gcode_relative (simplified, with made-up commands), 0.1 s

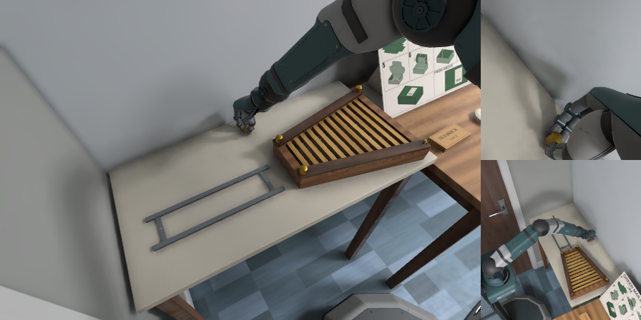R 751 93 18, 0 0 -100, 99 11 0, 9, tips 15 34 124, 24 59 125, 6 58 125. Base. Camera 222 357 594, 58 -25 -78, -49 -87 -9

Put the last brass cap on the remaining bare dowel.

G91 G1 X0.2 Y0.1 Z8.7 A0.0 B0.0 C0.0 S0.0
M100 (thumb) 0.4 1.0 -0.1
